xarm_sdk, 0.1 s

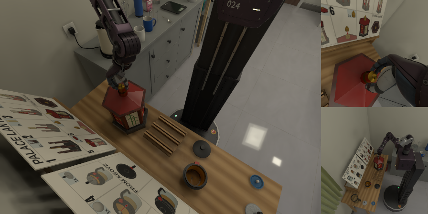R 363 -321 260, -4 20 -98, 18 -96 -21, 31, tips 13 15 104, 20 58 105, 5 59 106, -8 36 47, -18 35 43. Base. Camera 647 -4 732, -48 -24 -84, -45 89 1
arm.set_servo_cartesian([362.6, -320.6, 260.1, -168.0, 0.1, 10.9])
arm.set_gripper_position(325)
arm.move_thumb(12.7, 15.3, 104.3)
arm.move_index(20.4, 58.5, 105.4)
arm.move_middle(4.9, 58.9, 105.7)
arm.move_ring(-8.2, 35.7, 46.9)
arm.move_little(-18.4, 34.9, 42.6)
base.move(0.0, 0.0, 0.0)

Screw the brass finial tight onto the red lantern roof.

arm.set_servo_cartesian([362.5, -319.9, 259.5, -168.0, 0.0, 34.9])
arm.set_gripper_position(410)
arm.move_thumb(12.7, 14.3, 104.4)
arm.move_index(19.4, 65.9, 105.0)
arm.move_middle(4.9, 65.2, 105.7)
arm.move_ring(-8.2, 34.0, 51.6)
arm.move_little(-18.4, 33.4, 46.7)
